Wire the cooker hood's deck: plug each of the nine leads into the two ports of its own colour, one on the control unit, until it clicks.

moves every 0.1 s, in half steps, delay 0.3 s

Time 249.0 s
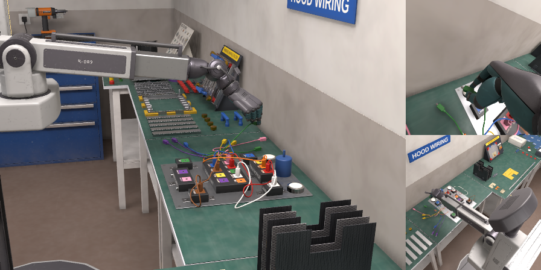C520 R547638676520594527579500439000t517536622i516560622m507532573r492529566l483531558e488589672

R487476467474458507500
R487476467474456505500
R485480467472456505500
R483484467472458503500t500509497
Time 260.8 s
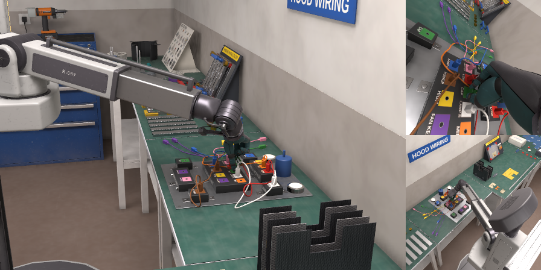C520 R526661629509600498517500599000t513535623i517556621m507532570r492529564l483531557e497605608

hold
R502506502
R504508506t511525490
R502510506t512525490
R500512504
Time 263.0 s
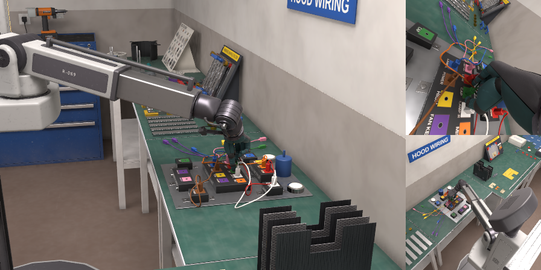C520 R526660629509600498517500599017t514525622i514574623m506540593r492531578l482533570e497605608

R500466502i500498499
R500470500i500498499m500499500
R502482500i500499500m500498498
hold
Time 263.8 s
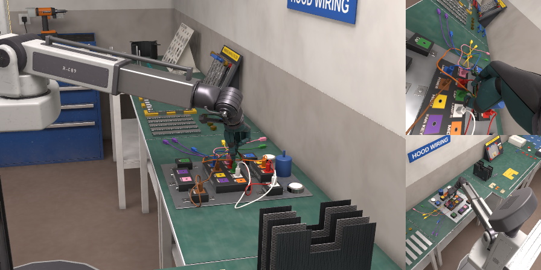C520 R527652629509600498517500599013t515526622i515570623m506538592r492531578l482533570e497597609

Rm500499498
Rm500500498
R500496500
R500486500m500500499
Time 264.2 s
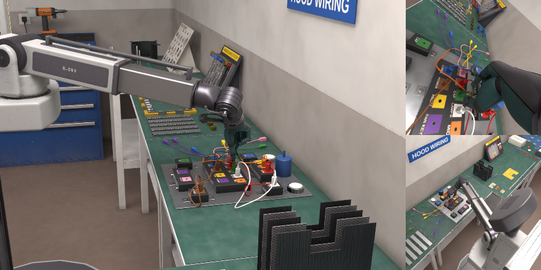C520 R527652629509600498517500599012t515526622i515569623m506537588r492531578l482533570e497597608

R500468500
R500446500
R502432500
R502428500
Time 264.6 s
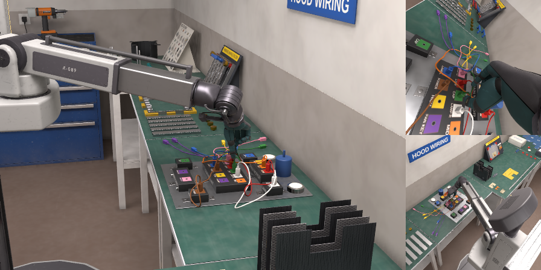C520 R526648629509600498517500599012t515526622i515569623m506537587r492531578l482533570e497594608

R502442500
R500470500
hold
hold
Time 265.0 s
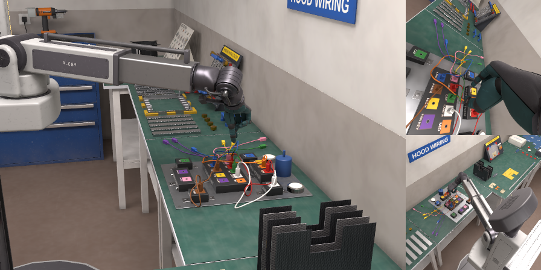C520 R527634629509600498517500599012t515526622i515569623m506537587r492531578l482533570e497582608

R502500500
hold
B499502500
B495509500
B490520500
B485530500
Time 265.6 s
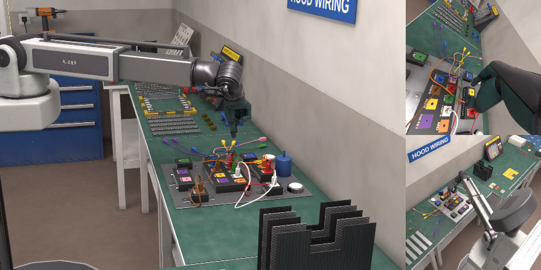C520 R527633629509600498517500599012t515526622i515569623m506537587r492531578l482533570e497581608

B481537500
B478543500
B476545499
B477544499
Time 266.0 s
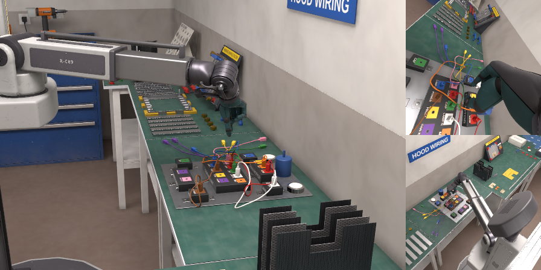C520 R520633637509600498517500599012t515526622i515569623m506537587r492531578l482533570e489581619

B479541500
B483535500
B487526500
B492515500
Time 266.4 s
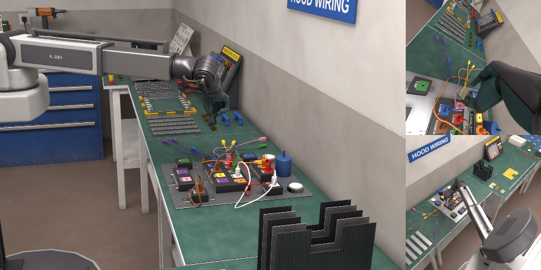C520 R507633654509600498517500599012t515526622i515569623m506537587r492531578l482533570e476581636

hold
hold
hold
hold
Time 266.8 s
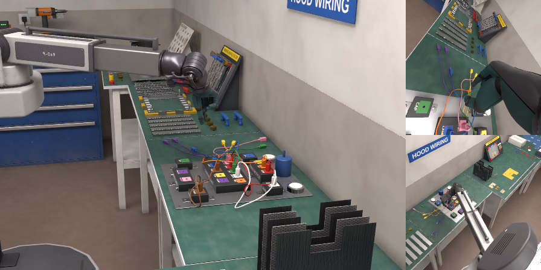C520 R500633663509600498517500599012t515526622i515569623m506537587r492531578l482533570e471581642

hold
hold
hold
R508492508500510504500
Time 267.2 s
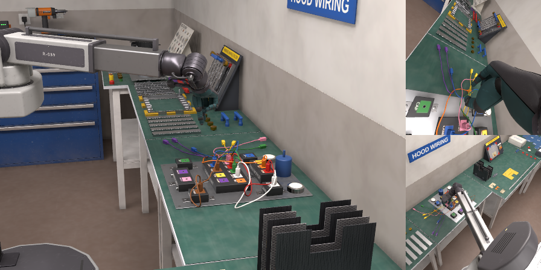C520 R501633663509600498517500599012t515526622i515569623m506537587r492531578l482533570e471581642

R519484515502522508500
R525490521504536512500
R529502523507548514500
R531510525507554514500
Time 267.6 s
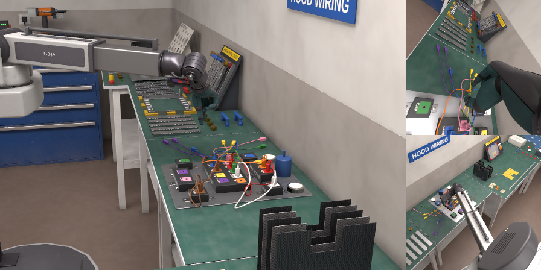C520 R502632664507600498522500598012t515526622i515569623m506537587r492531578l482533570e472580644

R533514527509554514500
R535516529511554514500
R535518529513554514500
R535520529514554511500
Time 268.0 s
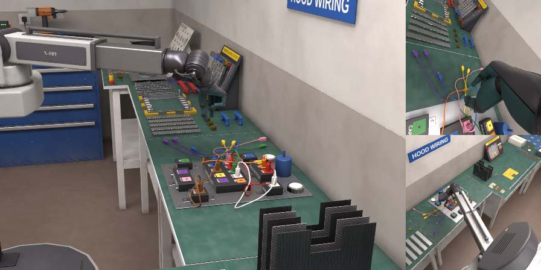C520 R508632669496600502554500584012t515526622i515569623m506537587r492531578l482533570e473581649

R535522531514554509500
R535522531514554507500
R537522531516554505500
R535522529516552503500
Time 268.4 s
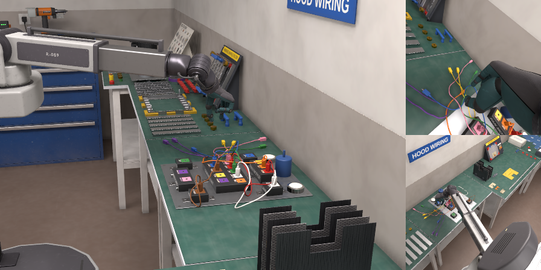C520 R515636676489598515583501556012t515526622i515569623m506537587r492531578l482533570e474586655

R533524531516552501500
R533524531518554501500
R533526531518554499500
R533526531518554497500
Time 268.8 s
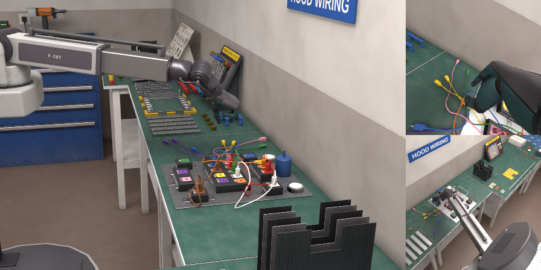C520 R523641683494595530598500520012t515526622i515569623m506537587r492531578l482533570e474592664

R533526531516554495500
R531528531516554495500
R531528531516554493500
R531528529516554491500
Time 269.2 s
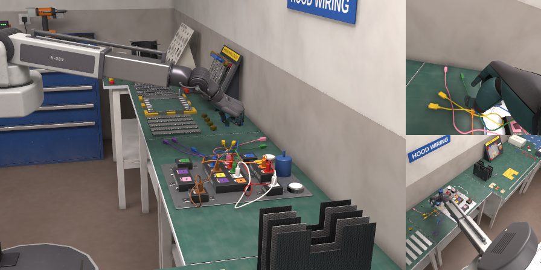C520 R530646690508590542598500480012t515526622i515569623m506537587r492531578l482533570e473599674

R529530529516554489500
R529530527514554487500
R527532525512554488500
R527534519510544490500
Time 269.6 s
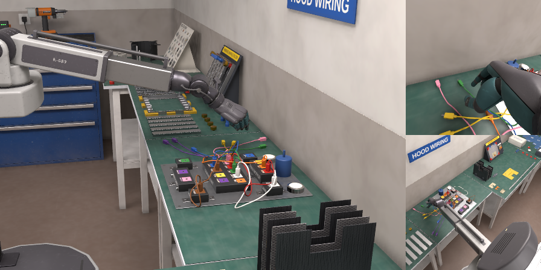C520 R538652697530584545582500443012t515526622i515569623m506537587r492531578l482533570e473607688

R523536513506532492500
R518532505502518494500
R512526500
R506516496
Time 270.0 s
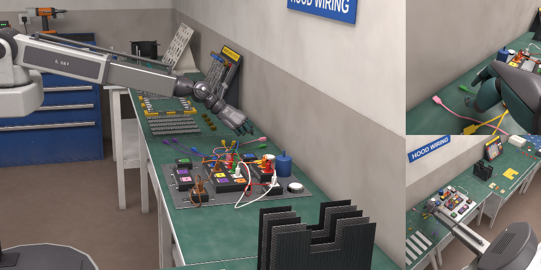C520 R544659701551578537559500419012t515526622i515569623m506537587r492531578l482533570e476616701

hold
hold
hold
hold
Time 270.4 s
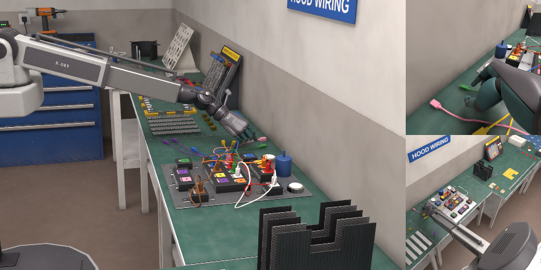C520 R546663702554576535554499416012t515526622i515569623m506537587r492531578l482533570e477620702

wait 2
R526512499502506502500t500502500
R548524498502512502500i500499500
R546530496500512500500
R530526497i500498500
R516522495500504500500t500507498i501495499m500499499r500500499
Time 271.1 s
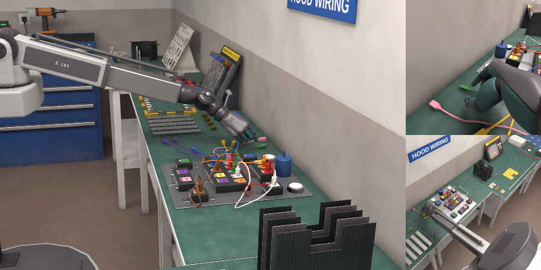C520 R549665701555577534552500414011t515527622i515569623m506537587r492531578l482533570e483622704

R506518496t499500500i500502500m500500499
R502514496t500499500i500501500
R502512498t501508498i501493499m500499498r500500498l501499499
Rt502521492i503479494m500498496r500499496l501499496
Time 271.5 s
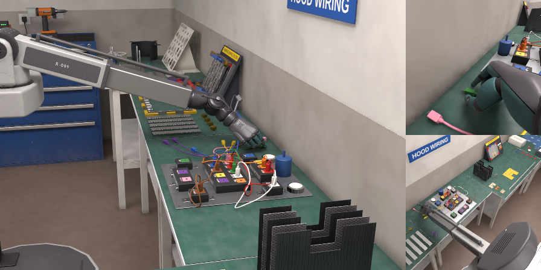C520 R555670701556577531548500412007t515529621i515566622m506536587r492531578l482533570e487625705

Rt502530486i505470489m500498496r500499496l502499496
Rt502520491i504478493m500498496r500499496l502500496
Rt501511496i502488497m500498496r500499496l502500496
Rt500504499i498494498m500499496r500499496l501499496
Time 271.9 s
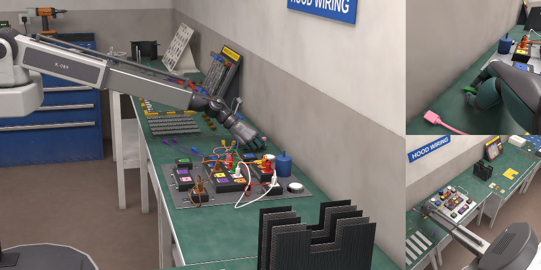C520 R555672700557576531548500412000t516538619i516561621m506535584r492531576l482532568e488627704

Rt500507498i494491497m500499496r500499496l501499496
R502500500t500509498i499488497m501499496r500499496l500499496
Rt500509497m501499496r500499496l500500496
R500500500i501487497m500499496r500499496
